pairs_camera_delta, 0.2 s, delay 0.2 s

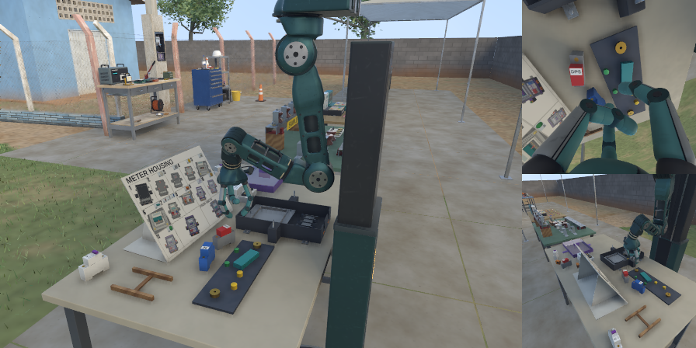R -82 121 1145, 9 98 16, 35 12 -93, 37, tips 0 29 106, 22 13 152, -22 13 152. Base. Camera 646, 0 -94 -34

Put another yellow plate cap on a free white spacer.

position x=-7 y=+40 z=-81 rotation rx=+0.8 ry=-15.8 rz=-4.4 grip=-1 thumb thumb_x=+0 thumb_y=+0 thumb_z=-1 index index_x=+0 index_y=+0 index_z=+0 middle middle_x=+0 middle_y=+0 middle_z=+0 | base forward=+0 left=+0 turn_left=+0.0
